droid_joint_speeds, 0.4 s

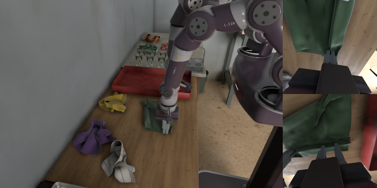R joints -18 61 7 108 -4 4 20, 400 -83 813, 1 0 -100, 4 -100 0, 29. L joints -20 37 59 71 -1 13 -67, 391 71 794, 1 0 -100, -100 -4 -1, 2. Torso joints 774. Base. Camera 319 734 1419, 22 -81 -55, -97 -26 -2

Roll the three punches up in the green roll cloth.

[0.01, 0.02, 0.00, 0.00, 0.31, -0.01, -0.32, 0.72, 0.00, 0.00, 0.00, 0.00, 0.00, 0.00, 0.00, 1.00, 0.000, 0.000, 0.000, 0.000]
